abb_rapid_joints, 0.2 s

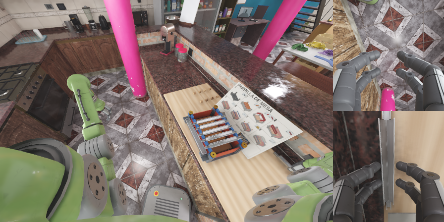R joints 60 40 28 20 146 106 -37, 369 -701 959, 0 1 -100, -54 84 0, 26, tips 19 -21 147, 18 21 147, -18 21 147, -18 -21 147. L joints 37 -5 85 37 71 -160 -39, 439 462 1115, 0 0 -100, -29 96 0, 29, tips 19 22 147, 18 -22 147, -18 -22 147, -18 23 146. Torso joints 834. Base. Camera 108 11 1675, 62 11 -78, 17 -99 0
T_ROB_R: MoveAbsJ [60.4,39.5,28.5,19.7,146.5,106.4,-37.1], vmax, fine, tool0;
T_ROB_R: g_MoveTo 26.5;
T_ROB_R: Set_thumb [18.6,-21.2,146.9];
T_ROB_R: Set_index [18.4,21.3,146.9];
T_ROB_R: Set_middle [-18.4,21.4,146.7];
T_ROB_R: Set_ring [-18.4,-21.2,147.0];
T_ROB_L: MoveAbsJ [36.8,-5.1,85.2,37.1,71.0,-160.2,-39.1], vmax, fine, tool0;
T_ROB_L: g_MoveTo 28.6;
T_ROB_L: Set_thumb [18.6,22.1,146.6];
T_ROB_L: Set_index [18.4,-22.5,146.8];
T_ROB_L: Set_middle [-18.4,-22.5,146.8];
T_ROB_L: Set_ring [-18.4,22.6,146.3];
Set_torso [833.8];
Set_base [0.0,0.0,0.0];

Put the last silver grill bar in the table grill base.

T_ROB_R: MoveAbsJ [60.4,39.5,27.7,20.0,147.0,105.4,-36.6], vmax, fine, tool0;
T_ROB_R: g_MoveTo 26.2;
T_ROB_R: Set_thumb [18.6,-21.3,147.0];
T_ROB_R: Set_index [18.4,21.6,147.0];
T_ROB_R: Set_middle [-18.4,21.4,147.1];
T_ROB_R: Set_ring [-18.4,-21.5,147.1];
T_ROB_L: g_MoveTo 28.3;
T_ROB_L: Set_thumb [18.6,22.3,146.6];
T_ROB_L: Set_index [18.4,-22.4,146.9];
T_ROB_L: Set_middle [-18.4,-22.4,146.9];
T_ROB_L: Set_ring [-18.4,22.0,146.2];
Set_base [0.0,0.1,0.0];
